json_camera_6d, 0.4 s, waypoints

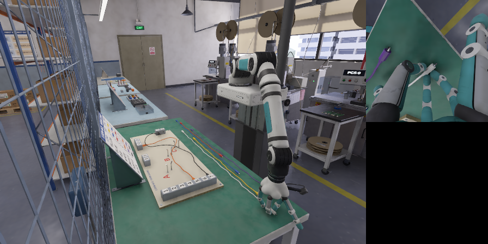R 365 358 790, 4 93 35, -97 12 -21, 15, tips 0 -16 146, 111 -36 131, 9 13 146, -9 12 146, -110 -35 132. Base. Camera 1443, -4 -93 -36
{"arm": {"position": [0.365, 0.358, 0.790], "rotation": [0.234, 0.337, -0.912, -0.972, 0.116, -0.207], "gripper": 0.015, "thumb": [0.000, -0.016, 0.146], "index": [0.111, -0.036, 0.131], "middle": [0.009, 0.013, 0.146], "ring": [-0.009, 0.012, 0.146], "little": [-0.110, -0.035, 0.132]}, "base": [0.000, 0.000, 0.000]}

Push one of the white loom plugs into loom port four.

{"arm": {"position": [0.365, 0.359, 0.792], "rotation": [0.234, 0.340, -0.911, -0.972, 0.117, -0.206], "gripper": 0.000, "thumb": [0.000, 0.010, 0.129], "index": [0.106, -0.034, 0.135], "middle": [-0.005, -0.007, 0.131], "ring": [0.006, -0.007, 0.131], "little": [-0.106, -0.034, 0.136]}, "base": [0.000, 0.000, 0.000]}
